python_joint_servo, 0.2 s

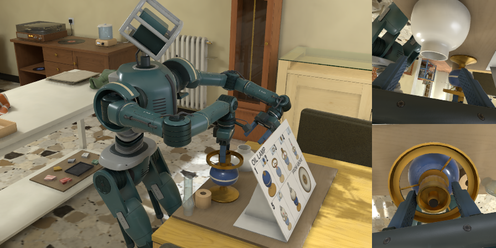R joints 91 18 -90 106 -88 90 75, 383 -9 184, -1 0 -100, 21 -98 0, 57. L joints 58 66 -68 83 -52 96 74, 383 308 136, -39 -67 -62, 87 -50 -1, 85. Torso joints 380. Base. Camera 939 -1313 894, -45 81 -38, 87 49 0
right.servo_j([1.590, 0.322, -1.567, 1.846, -1.543, 1.576, 1.315])
right.gripper.move(0.057)
left.servo_j([1.013, 1.158, -1.186, 1.445, -0.910, 1.678, 1.289])
left.gripper.move(0.085)
torso.move(0.380)
base.move(0.000, 0.000, 0.000)

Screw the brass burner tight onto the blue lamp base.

right.servo_j([1.584, 0.326, -1.574, 1.851, -1.557, 1.565, 0.827])
left.servo_j([1.007, 1.153, -1.189, 1.438, -0.914, 1.673, 1.281])
torso.move(0.384)
